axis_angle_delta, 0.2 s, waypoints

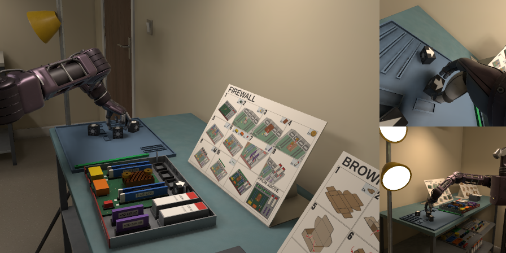R 623 -89 50, 0 0 -100, 58 -81 0, 45, tips 13 10 105, 20 68 105, 5 68 105, -8 33 56, -18 33 50. Base. Camera -485 -886 554, 86 38 -34, 42 -91 4

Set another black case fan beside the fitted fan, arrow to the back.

position: 0.0 0.1 -0.4; gripper: 3.8; thumb: 0.0 0.4 0.0; index: 0.0 -0.5 0.0; middle: 0.0 -0.5 0.0; ring: 0.0 0.0 0.0; little: 0.0 0.0 0.0
